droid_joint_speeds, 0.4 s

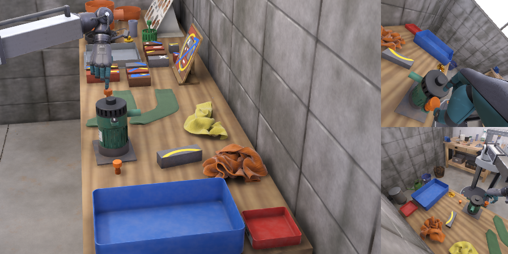R joints -41 93 265 -32 -114 117, 634 382 243, -1 -1 -100, 11 -99 0, 23, tips 15 18 122, 15 77 123, 6 36 87, -8 31 78, -18 32 70. Torso joints 699. Base. Camera 982 -1387 990, -2 89 -46, 100 3 1

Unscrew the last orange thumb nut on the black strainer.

[0.00, 0.00, 0.011, 0.02, -0.02, 0.04, 0.76, 0.000, 0.000, 0.000, 0.000, 0.000, 0.000, 0.000, 0.000, 0.000, 0.000, 0.000, 0.000, 0.000, 0.000, 0.000, 0.000, 0.000, 0.000, 0.000]
